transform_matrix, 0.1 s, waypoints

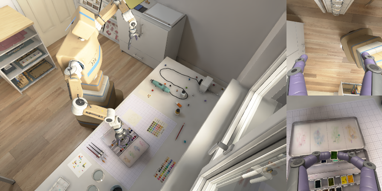R 483 -642 44, 41 -40 -82, -69 -72 0, 13, tips 0 -16 130, 0 14 131. L 370 291 192, 0 0 -100, -34 -94 0, 126, tips 0 75 146, 0 -74 147. Base. Camera 633 -1072 1406, -6 55 -84, 99 14 2
right matrix: 0.590 -0.695 0.410 0.483 -0.568 -0.719 -0.400 -0.642 0.573 0.003 -0.819 0.044; gripper: 0.013; thumb: 0.000 -0.016 0.130; index: 0.000 0.014 0.131
left matrix: 0.940 -0.342 0.000 0.370 -0.342 -0.940 0.001 0.291 0.000 -0.001 -1.000 0.192; gripper: 0.126; thumb: 0.000 0.075 0.146; index: 0.000 -0.074 0.147
base: 0.000 0.000 0.000

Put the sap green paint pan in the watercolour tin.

right matrix: 0.656 -0.599 0.459 0.454 -0.492 -0.801 -0.342 -0.587 0.573 -0.002 -0.820 0.036; gripper: 0.011; thumb: 0.000 -0.015 0.130; index: 0.000 0.013 0.130
left matrix: 0.940 -0.342 0.000 0.370 -0.342 -0.940 -0.001 0.291 0.001 0.001 -1.000 0.192
